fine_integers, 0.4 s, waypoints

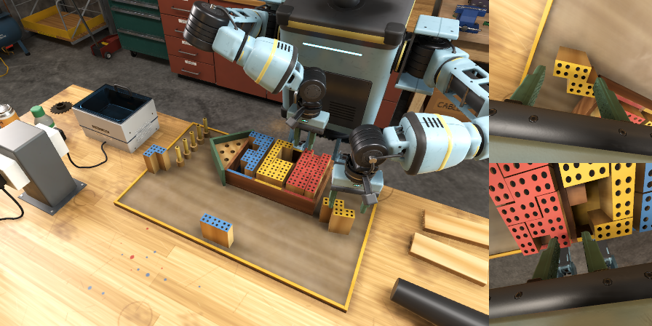R 283 0 131, 0 0 -100, -1 -100 0, 32. L 450 180 122, -1 -1 -100, 25 -97 1, 69. Base. Camera 1028 187 800, -63 -33 -71, -45 89 -2
28251,37,13079,31398,-90,-59,3235,45007,17970,12244,31110,3872,-114,6910,0,0,0

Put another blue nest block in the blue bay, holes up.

34739,-15158,13079,31450,-98,-78,6887,45038,17905,12241,31121,3874,-117,6910,1,-6,0
